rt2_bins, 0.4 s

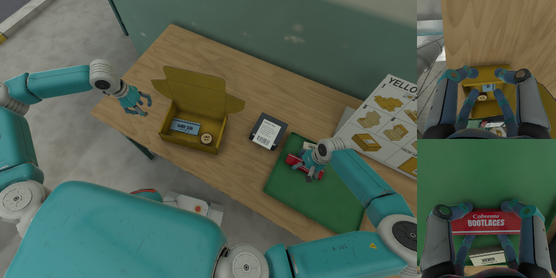R 430 -483 816, 1 1 -100, 87 49 1, 60, tips 0 -38 123, 39 0 123, 0 36 123, -37 0 122. L 459 197 952, 11 -21 -97, 74 67 -6, 40, tips 0 26 123, 26 0 123, 0 -27 123, -26 0 123. Base. Camera 130 -186 1632, 36 13 -92, 26 -96 -4

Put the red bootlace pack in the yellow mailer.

0 129 134 156 128 128 129 165 128 128 128 127 128 128 128 128 128 129 128 128 128 128 128 128 128 128 173 128 128 128 128 128 128 128 128 128 128 128 128 128 128 128
